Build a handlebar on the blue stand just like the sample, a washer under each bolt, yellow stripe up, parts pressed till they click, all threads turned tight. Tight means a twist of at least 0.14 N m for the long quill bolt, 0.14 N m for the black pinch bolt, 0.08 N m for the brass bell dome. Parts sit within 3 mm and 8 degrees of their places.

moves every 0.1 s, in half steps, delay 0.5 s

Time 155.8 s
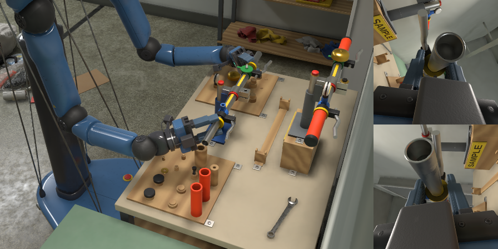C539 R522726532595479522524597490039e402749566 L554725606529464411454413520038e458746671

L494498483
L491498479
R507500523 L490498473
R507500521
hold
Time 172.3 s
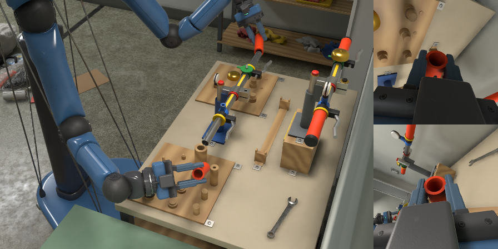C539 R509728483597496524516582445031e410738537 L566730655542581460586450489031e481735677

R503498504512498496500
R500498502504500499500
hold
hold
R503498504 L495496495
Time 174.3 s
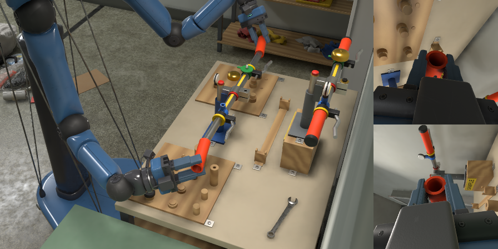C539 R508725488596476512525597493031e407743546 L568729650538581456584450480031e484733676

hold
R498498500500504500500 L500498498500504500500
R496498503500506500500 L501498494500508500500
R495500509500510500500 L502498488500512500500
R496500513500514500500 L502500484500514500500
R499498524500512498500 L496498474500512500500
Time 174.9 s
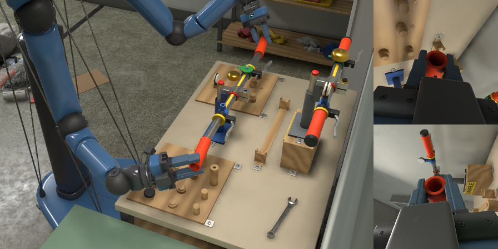C539 R507726489597476507525597492031e405745551 L569730649535581453583450475031e486731676

R507498535498508498500 L489498463500508500500
R517500546500504500500 L481498450
R522500555 L476498443
R522500559 L476498441
R522500559 L476500445498500500500
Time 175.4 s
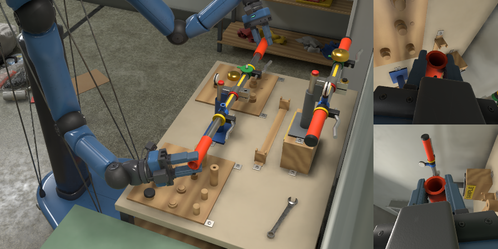C539 R506726491597476498524597490031e402747555 L569730646531581451581450468031e487730676

R522500554 L482498456
R518500544 L485498468
R513500535 L489498477
R510500525 L492500485
R510500527 L494498489
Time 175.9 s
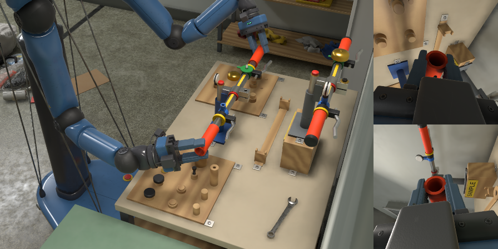C539 R511726505597476496524597490031e399749564 L564729631530582450580450466031e485732669

R510500529 L494500487
R510500529 L494498487
hold
R510500527 L491498481
R510500525 L491498477
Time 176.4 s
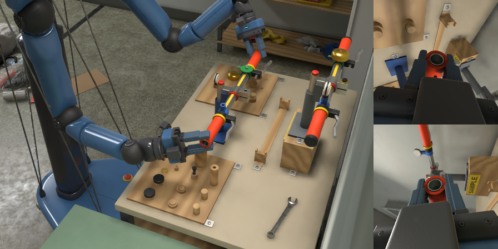C539 R514726512597475494524596490031e397750568 L561729625530582451580450466031e483733666

L489498477
hold
hold
R504500512 L495498491
R498500498 L500498502
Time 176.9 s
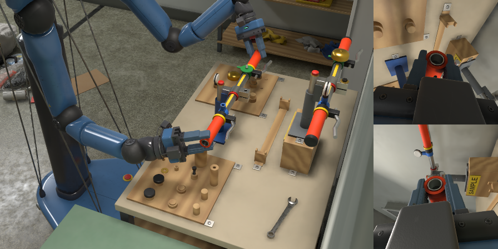C539 R515726513597475493524596490031e397750568 L561729625530582451580450466031e483733666

R497500496 L501498506
hold
hold
R495500495498498500510 L501498506498500500510
R495500495498498500507 L501498506498500500507
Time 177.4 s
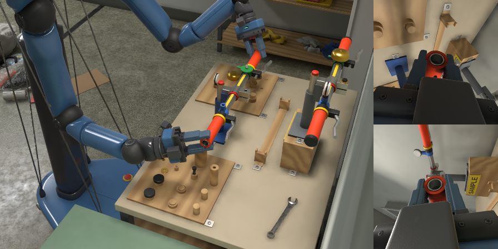C539 R515726513597475494524596490031e397750568 L561729625530582450580450466031e483733666

hold
hold
hold
hold
R496500501 L499494504
R488502502 L493484511
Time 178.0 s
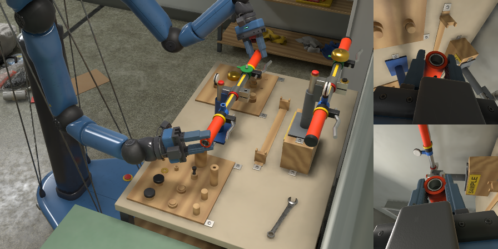C539 R515726513597475495524597490031e398750567 L561729625530581450580450466039e483733666

R474506502 L483470508498502498508
R458508500496500501500 L467458495495506497500
R451506493486502504500 L443466472494510497500
R451502481473504508500 L421486440490512501500
R456498472457506512500 L408508422487514508500
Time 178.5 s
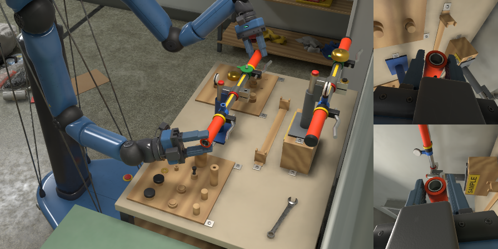C539 R513726512597475496524596489038e397750567 L561728626530581450580450466038e483733666

R461498465448508515500 L406524418488516514500
R464496463442510518500 L410534420491514519500
R462494461440510521500 L414536417493514521500
R462496461443508522500 L417536413493514523500
R464496463447506524500 L421536410491512523500
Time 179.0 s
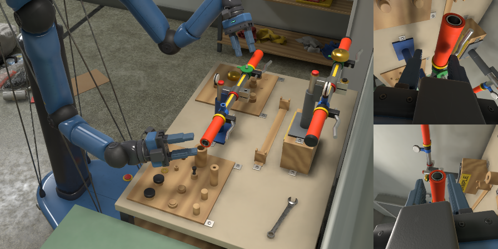C539 R502727509598480497519595474038e392750571 L546722618526577442577447464046e480735665

R470496470458506520500 L422536406491510523500
R479500479472504514500 L426534405493510521500
R490500489485502506500 L430532405493508521500
R497498496 L434532402493506521500
L437532400493504521500
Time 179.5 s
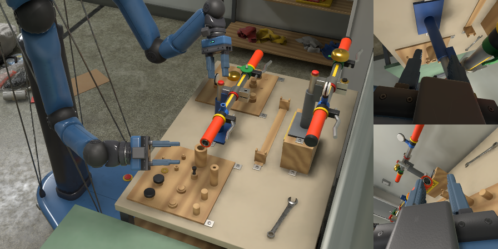C539 R492727500600495496500572430038e392750568 L524730597506576435580458458046e467741659

L441532397493502521500
L445532395495502521500
L451530394495500521500
L455530393497496521500
L458530391497494519500
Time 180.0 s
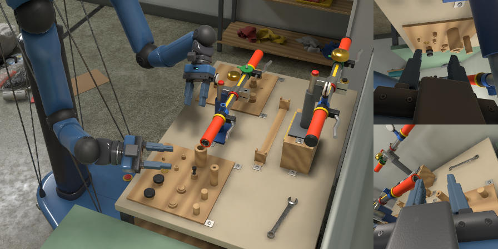C539 R487726495600505493491552415038e393750566 L501741568483570430584474453046e459743653

L461530392496492517500
L461530396498490516500
L468524414500492512500
L480514442499494508500
L492506469499494504500
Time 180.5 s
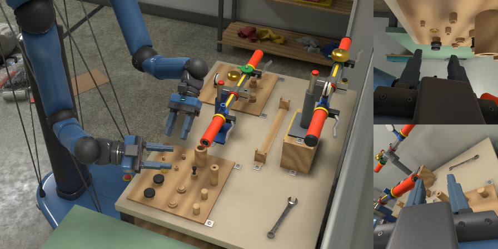C539 R487726495600505493491553416038e393750566 L486750538470562428588490454046e457740642

L500502488
hold
hold
hold
hold
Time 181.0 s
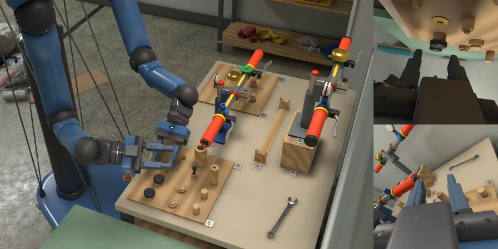C539 R487726495600505493491553416038e393750566 L477757516467558425592501460046e457733629

L497508490
L491516481
L488522473
L490524469500500498500
L490520475
L494510487
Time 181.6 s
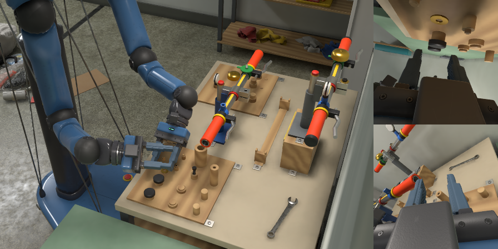C539 R487726495600505493491553416038e393750566 L477757515468558425592501461046e457733628

L497504494
hold
hold
L500498502500500500460
L500500502500500500460
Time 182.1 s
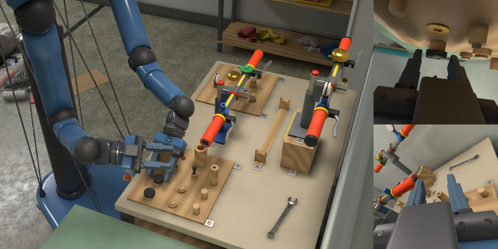C539 R487726495600505493491553416038e393750566 L474762509468558425592500461046e456729624

L500500500500500500460
L500500500500500500464
hold
hold
hold
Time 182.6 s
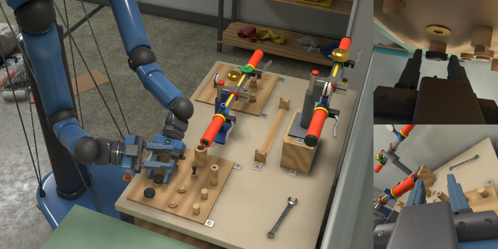C539 R487726495600505493491553416038e393750566 L474763508468558425592500461043e456729623

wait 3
L500492500
R498500500498500502508 L500482500
R492510501493500507500 L500470500
R484522502488500512500 L503462506498500502500
R470542504479498523500 L515462534493498509500
R458564504469496535500 L526468567488496514500
R448574505463494541500 L537472590484496516500
